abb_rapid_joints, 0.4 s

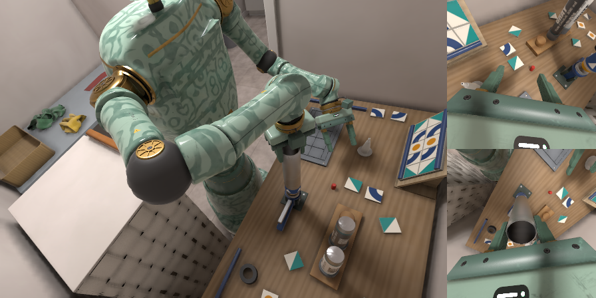R joints 104 31 -108 110 -113 90 -86, 414 -112 321, 0 0 -100, 69 73 0, 51. L joints 22 19 -29 87 66 -59 162, 521 89 139, 46 -60 -65, -79 -62 1, 70. Torso joints 418. Base. Camera 546 -448 843, -48 43 -77, 85 46 -27
T_ROB_R: MoveAbsJ [103.8,30.8,-107.6,109.9,-112.7,90.1,-85.8], vmax, fine, tool0;
T_ROB_R: g_MoveTo 51.5;
T_ROB_L: MoveAbsJ [21.6,19.1,-29.1,87.1,66.0,-59.3,162.3], vmax, fine, tool0;
T_ROB_L: g_MoveTo 69.8;
Set_torso [418.2];
Set_base [0.0,0.0,0.0];

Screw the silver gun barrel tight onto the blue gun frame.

T_ROB_R: MoveAbsJ [102.0,30.6,-108.4,109.8,-114.1,88.6,-84.7], vmax, fine, tool0;
T_ROB_R: g_MoveTo 40.0;
Set_base [0.0,-0.1,0.0];
